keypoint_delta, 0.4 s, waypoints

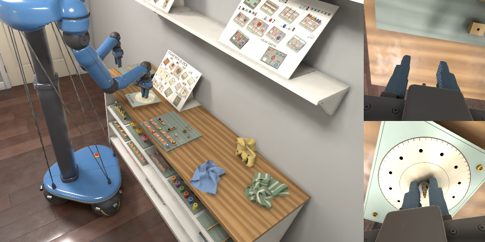R -162 1016 1559, 0 100 0, 90 0 -44, 18. L -409 957 1890, 4 100 6, 55 3 -83, 44. Base. Camera 1862, 6 61 79, 100 -10 0

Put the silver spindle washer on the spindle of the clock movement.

R500501500487499507514499494 L502500501497499498497499498 B500500500
